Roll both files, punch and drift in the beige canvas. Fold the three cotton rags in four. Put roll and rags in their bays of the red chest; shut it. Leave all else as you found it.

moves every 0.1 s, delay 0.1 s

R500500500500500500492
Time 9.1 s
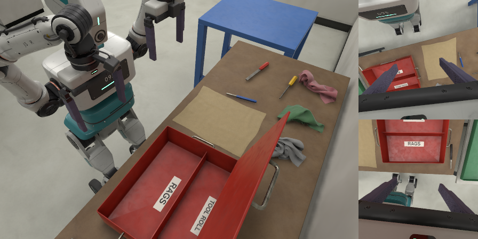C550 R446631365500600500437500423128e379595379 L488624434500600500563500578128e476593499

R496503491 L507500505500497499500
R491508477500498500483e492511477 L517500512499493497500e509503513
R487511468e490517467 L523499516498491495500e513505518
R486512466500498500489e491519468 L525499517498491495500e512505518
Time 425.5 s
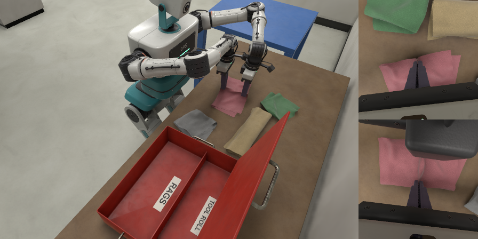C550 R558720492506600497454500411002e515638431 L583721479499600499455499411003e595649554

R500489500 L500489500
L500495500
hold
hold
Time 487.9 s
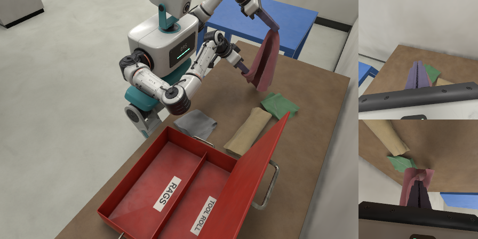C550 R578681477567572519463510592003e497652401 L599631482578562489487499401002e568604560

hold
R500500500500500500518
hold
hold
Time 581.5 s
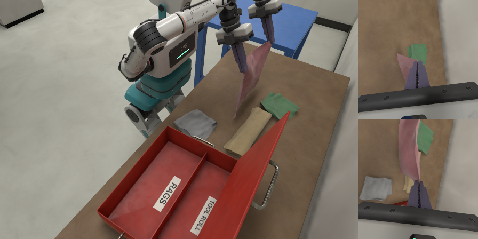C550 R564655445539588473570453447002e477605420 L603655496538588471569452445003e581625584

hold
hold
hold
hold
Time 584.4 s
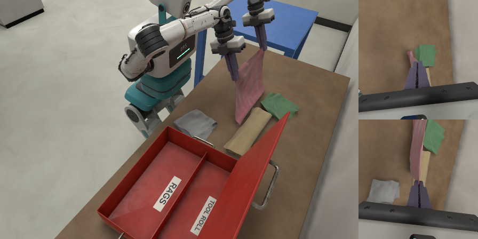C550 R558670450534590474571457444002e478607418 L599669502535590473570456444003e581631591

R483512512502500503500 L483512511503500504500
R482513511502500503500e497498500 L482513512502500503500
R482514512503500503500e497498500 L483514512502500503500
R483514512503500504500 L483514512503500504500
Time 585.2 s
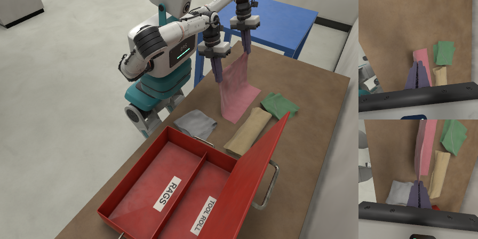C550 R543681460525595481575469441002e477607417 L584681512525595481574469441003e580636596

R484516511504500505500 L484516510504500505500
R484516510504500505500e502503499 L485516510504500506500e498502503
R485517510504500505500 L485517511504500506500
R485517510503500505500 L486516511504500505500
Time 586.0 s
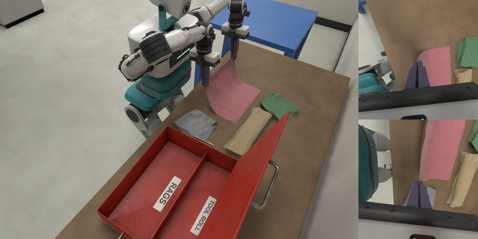C550 R530696469510599492578487439002e481611415 L570696522510599492578487439003e580640599

R495506504 L494507504
hold
R499500500
hold
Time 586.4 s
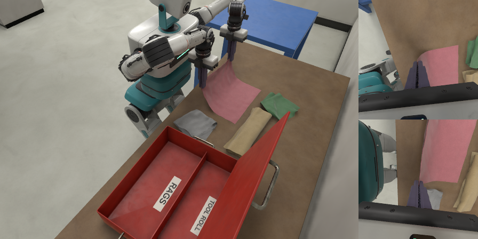C550 R527699471506600495579493439002e483613414 L568699524506600495578492438003e581642600

hold
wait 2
R501500499 L501500499
R506500495501499501500 L505501496501499501500
R511501490501499502500e502506495 L510502492502499502500
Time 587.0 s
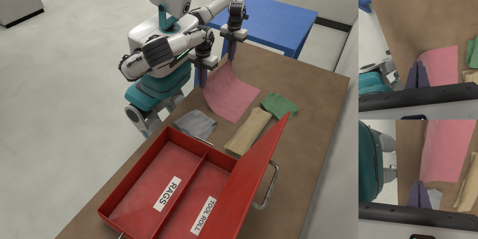C550 R527699471506600495579493439002e483613414 L568699523506600495578492438003e581642599

R515502486502499503500e503507495 L513502489502499503500
R517502484502499503500 L515502487502498503500
R519502483501499502500 L517503486502498502500
R520503483501499502500 L518503485502498502500
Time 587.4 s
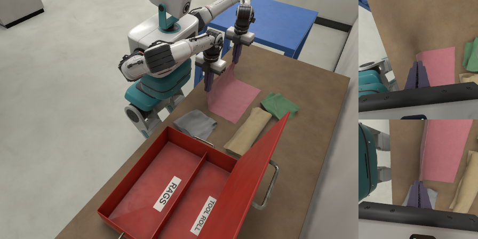C550 R534700464502600498580498440002e484617411 L574700518502600498580498440003e584640594

R520504484503499504500 L519504485502499503500e506495483
R521505485504500505500 L521505485503500505500e507495480
R521507485503500505500 L522506484504500505500e509499478
R520508486503500505500 L521508485504500505500e509501477
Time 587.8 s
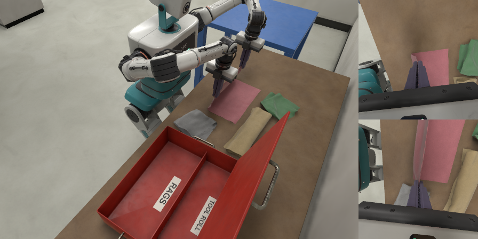C550 R544702457495600503580506441002e488623408 L583702511495600503581506441003e587638586

R517510488503500504500 L519509487503500504500e507501479
R515511489503500504500 L516510489503500504500e506501481
R513512491503500504500 L513512491503500504500
R512513492503500504500 L512514491503500504500
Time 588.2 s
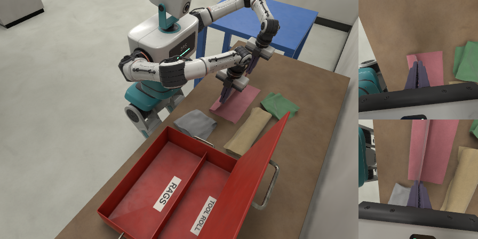C550 R551707452487599508580515441002e494630409 L591706506487599509580515442003e590639575

R511515492504500505500 L511515492503500504500
R510516493504500505500 L510516492503500504500
R509517494503500504500 L510518493503500505500
R508518494503500504500 L509519494503500505500
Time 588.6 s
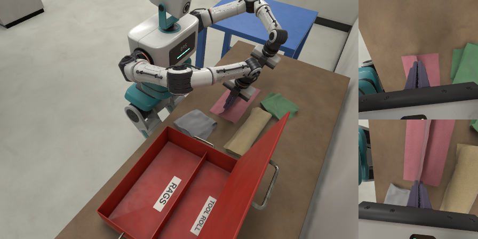C550 R556713449480597514578525443002e500637409 L596713502480597514579524443003e593642567

R508520494503500504500e512515506 L508521494503500504500
R508521494503500505500 L508522494503500504500
R507517495503500505500 L507519495503500504500e502508482
R505514497503500504500 L505515496503500504500
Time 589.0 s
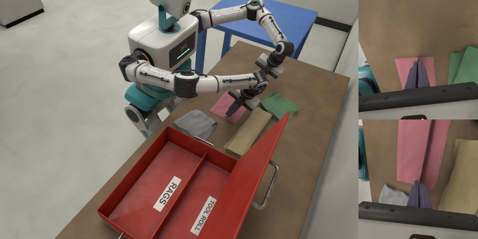C550 R559722446472594519576534444002e506645412 L599722499473594519576533444003e595647559

R502508499 L502508498502500502500
hold
hold
hold
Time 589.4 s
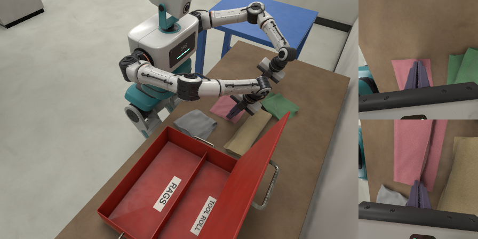C550 R560725446470593521575537445002e508649413 L600725499470593521575537445003e595649554

hold
R494493504 L496493503
R488486508 L492486506
R488484508 L491485507
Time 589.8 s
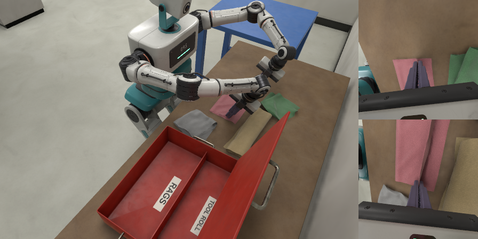C550 R558723447470593521575536445002e508648413 L599723500470593521575536445003e595649555

R490488507 L492488506
R495496503 L496496503
R500503500 L500503500
R503508498501500501500 L503508498
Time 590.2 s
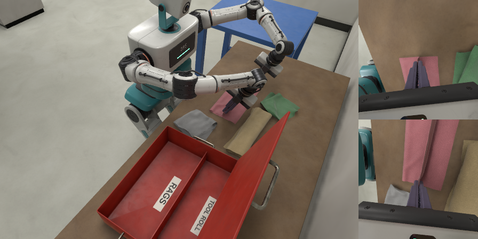C550 R555719449471593521575536445002e505645411 L596720502471593521575536445003e595646559

R504510497 L504509497
R504509497e504503503 L503509497
R504508498 L503508498
R503507498 L503507499
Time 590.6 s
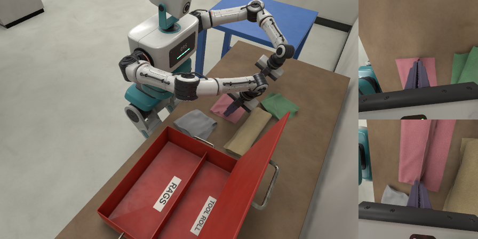C550 R557723448470593522575537445002e506647411 L598723500470593521575536445003e595648557

R502506498 L502506499
R502503498 L501505499
hold
hold
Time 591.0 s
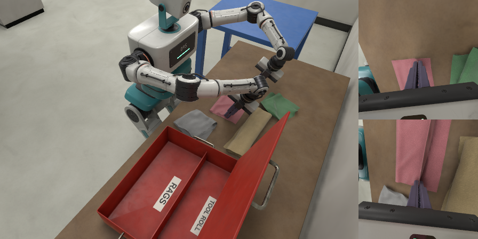C550 R558725447470593522575537445002e507649412 L599725500470593521575537445003e595650556

hold
R500500500500500500506 L501500500500500500506
hold
hold
hold
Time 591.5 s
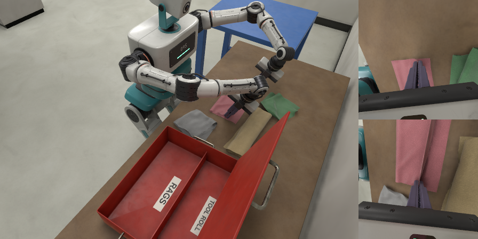C550 R558725447470593522575537445002e507649412 L599725500470593521575536445003e595650556

hold
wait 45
R500500500500500500508 L500500500500500500507
hold
hold
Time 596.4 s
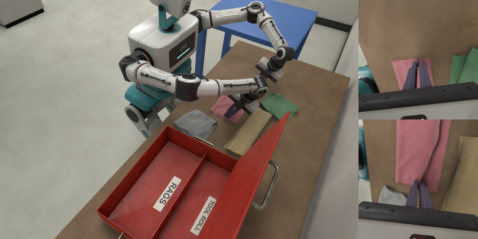C550 R558725447470593522575537445006e507649412 L599725500470593521575536445008e595650556

hold
hold
hold
R500500500500500500508 L500500500500500500507
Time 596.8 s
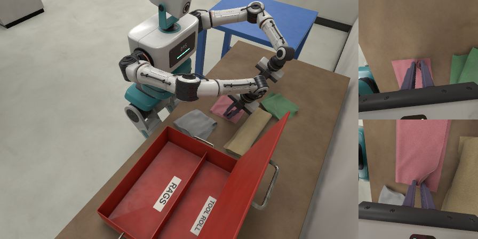C550 R558725447470593522575537445014e507649412 L599725500470593521575536445015e595650556

hold
hold
hold
R502497499 L502497499
R505492497 L504492496
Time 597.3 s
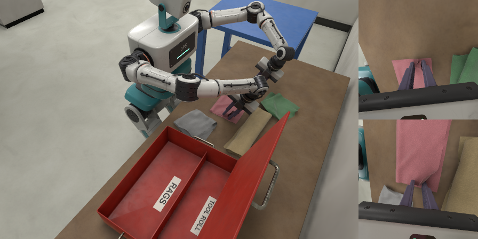C550 R557725447470593522575537445022e507649412 L599725500470593521575536445022e595650556

R507487495 L506487494
R508483494 L508483494e497490491
R506484497498504499503 L507483494499504500503e497491493
R503487502495511498500 L504487495496511499500e498493498
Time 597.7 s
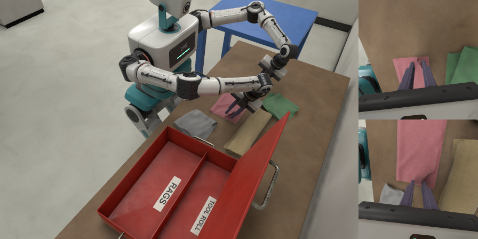C550 R560720445470593522575537445022e508647414 L601720498470593521575536445022e595647553

R500489506494515497505 L502490494494515498506e499495501
R499490510494516496500 L500490492494516497500e499495501
R498490515494516496508 L498490490494517498503e498494500
R497490518494517497500 L496490488493517498500
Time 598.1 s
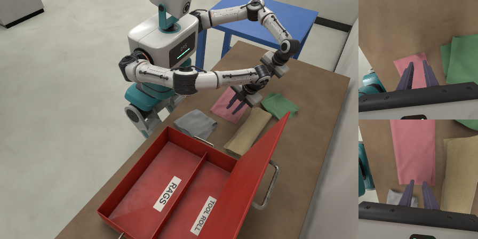C550 R561714448478596519563529428027e505641412 L602715495477595519563530429028e594645553

R496491520494517497503e493478506 L495491487493517498503
R496491521494516497500 L494491487494517498500
R496492521494516497503 L494492487494516498500
R496493521494516496500 L494493487494516498500
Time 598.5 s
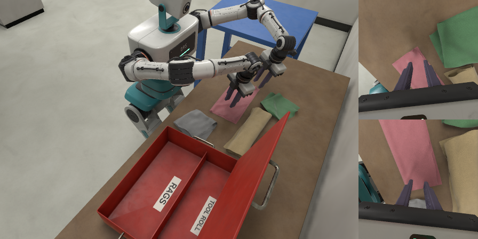C550 R559710456487598514544518412033e501631415 L600711489484598515543520412034e593642552

R496493520494516496503 L494493487494517498505
R496494518494516497500 L494493488493517498500
R496495515494517497503 L495495490493517498503
R497495512494517497500e497480519 L497496492494516498500e499497505
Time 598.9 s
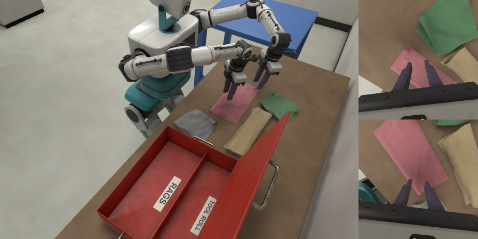C550 R558707465496600506521507403039e500623420 L598707484490599509519510402039e593642552

R499496508496512497500 L498497494495512499500
R500498503498505499500 L499498497497506499500
R500500500
hold
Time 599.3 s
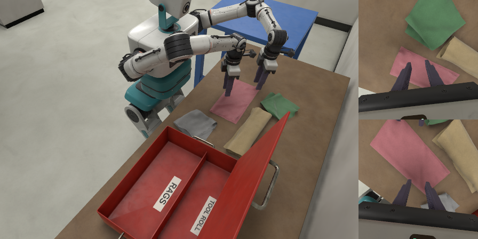C550 R557706469500600499504499400042e499617426 L597706481494600503501503400042e593641554

hold
R501503504500505499500 L497504498501504503500
R502507508500511499500 L495507494501509506500
R503509510500512499500 L493509492501511507500
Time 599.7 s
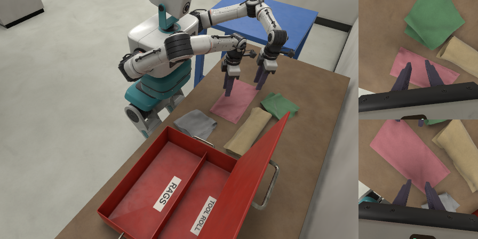C550 R557706469500600499501499400042e499617427 L596707481493600503498503400042e593642553

R503510511500512499500 L493510492501511506500
R503511513499512498500 L492511491501511506500
R503511513499512498500 L492511490501511506500
R503512514500511499500e506498516 L492512490501511506500
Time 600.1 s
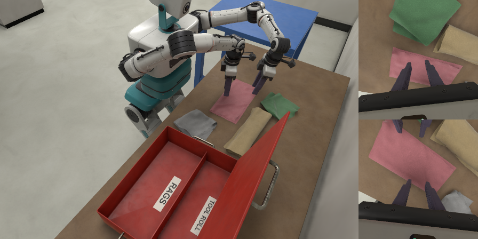C550 R558711474502600498482499402042e502617432 L593711477483598507481504402042e594646546

R503512514500511499500 L492512490501511506500
R503511513500512498500 L492511490501511506500
R503511513500512498500e508505509 L493511490501511506500
R503510512500512499500e509508505 L493510491501511505500
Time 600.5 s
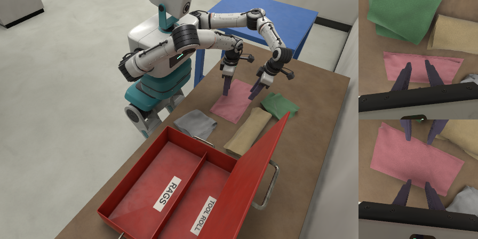C550 R560716480503600497464499407042e505616439 L589716473476596513464503407042e593650538

R503509510500512499500e508506507 L494509493501511505500
R503508508500512498500e506505505 L495507494500511506500
R502507507500511498500e505507502 L495506496500510506500
R500503504500506499500e503505500 L498503498501506503500
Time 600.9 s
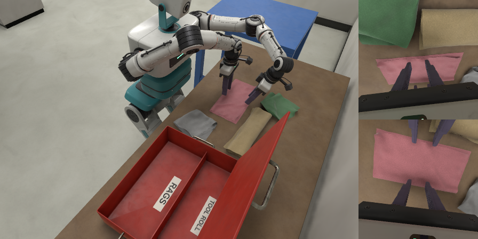C550 R561720485505600496447499415042e509619442 L587720469470593519448500414042e591655530

R500500501 L500501500
R500500500500500500500 L500500500
hold
R500500500
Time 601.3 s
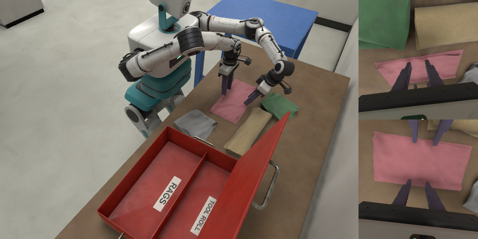C550 R561721486505600496443500418042e509620442 L586721469468592521444500417042e590656527

hold
R500501500 L500502500
R500505500 L500505500
R499508499 L501507500
R499509499 L501509500
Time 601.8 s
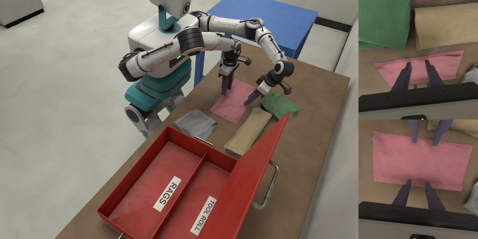C550 R561722486505600496443500418042e510621442 L586722469468592521444499417042e590656527

R499509499 L501509500e500502500
R500508499 L501508500
R500507499 L501506499
R500505500 L500505500
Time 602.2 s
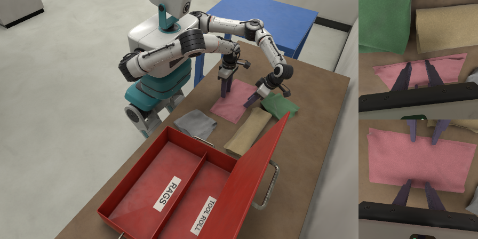C550 R561725485505600496443500418042e511622442 L587725469468592521444500417042e590658527

R500503501 L500503500
hold
hold
R500502500500500500493 L500502500500500500493
hold
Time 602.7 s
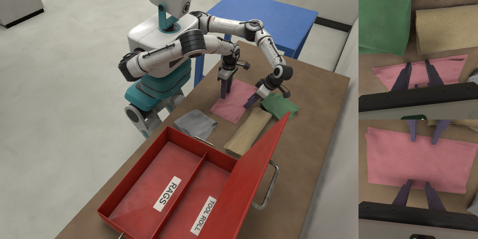C550 R561727485505600496443500418042e511623442 L587726469468592521444500417042e590658527

hold
L500502500500500500504
hold
hold
R499501500500500501495 L500502501500500501495
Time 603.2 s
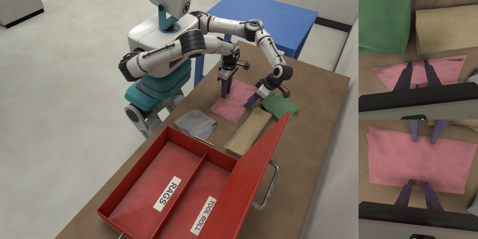C550 R561727485506600496443500418035e511623442 L587726469468593521444500417036e590658527

hold
R500502500 L500502500500500500500
hold
hold
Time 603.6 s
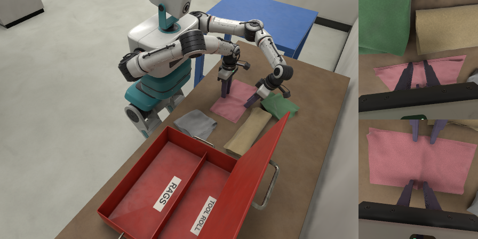C550 R561727485505600496443500418030e511623442 L587726469468592521444499417030e590658527

hold
R500501500500500500495 L500502501500500500495
hold
hold
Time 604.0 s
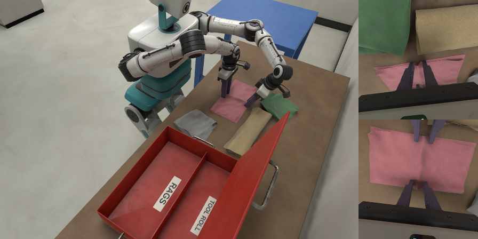C550 R561727485505600496443500418029e511623442 L587726469468593521444499417026e590658527

hold
R500501500500500500495 L500502500500500500495
hold
R500501500500500500494 L500502500500500500494
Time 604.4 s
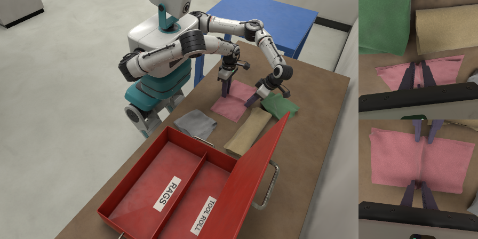C550 R561727485505600496443500418021e511623442 L587726469468593521443499417021e590658527

hold
R500501500500500500494 L500502500500500500494
hold
R500501500500500500495 L500501500500499501495
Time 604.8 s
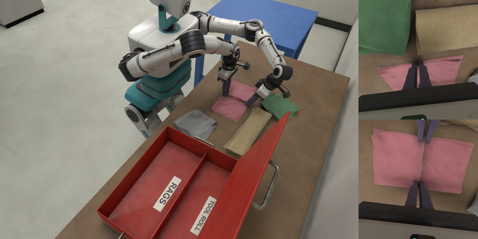C550 R561727486505600496442500418008e511623442 L587726469469593521443499418008e590658527

hold
R500500500 L500501500500500500500
hold
L501500500
R499499500
R499498500 L500499500
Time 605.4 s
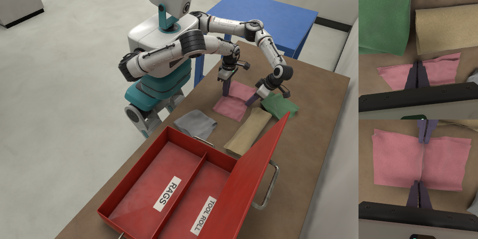C550 R561727485505600496442500418004e511623441 L586726469468592521444499417003e590658527

R500495501 L500496500
R500492501 L501492500
R500488500 L501488500
R500485499 L500485500
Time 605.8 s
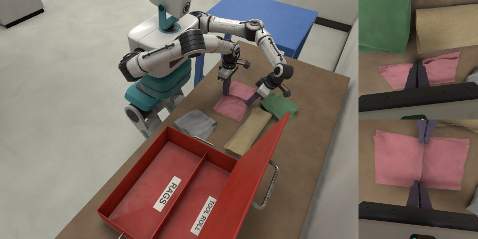C550 R561725486506600496443500418004e510622441 L587725469468592521444499417003e590658527

R500483500e494492501 L500483500
R500483500 L500483500e498488499
R500486500 L500485500
R500489500 L500488500
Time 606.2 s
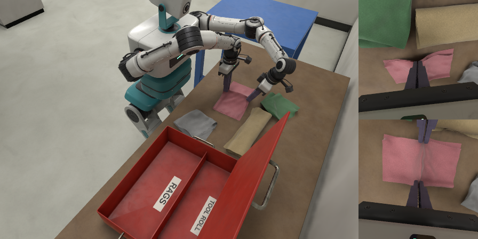C550 R561718485506600496443500418004e508619441 L587718469468592521444499417003e590654527

L500494500
R500498500
hold
hold
R500492501502500499500 L500492501502500498500
